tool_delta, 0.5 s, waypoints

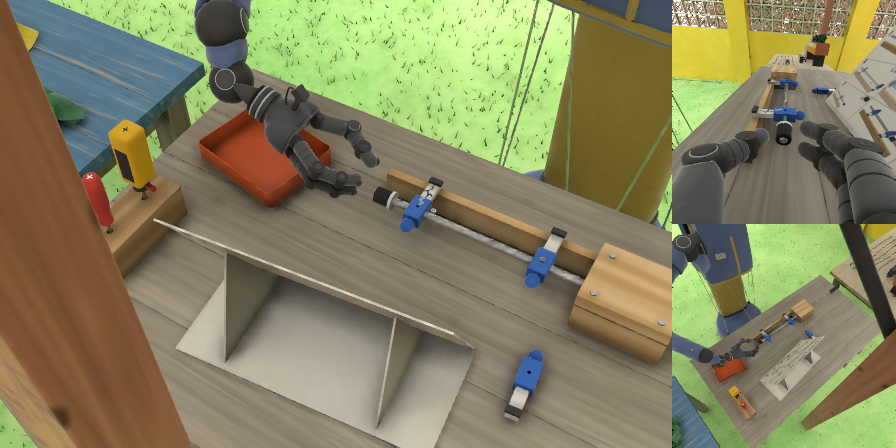R -2 949 925, 80 35 -49, -53 0 -85, 38, tips 0 -31 177, 15 30 178, -15 30 178. Camera 1043, -3 76 65, 100 4 0

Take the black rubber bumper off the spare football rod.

R477500507500503505499t500500500i500500500m500500500
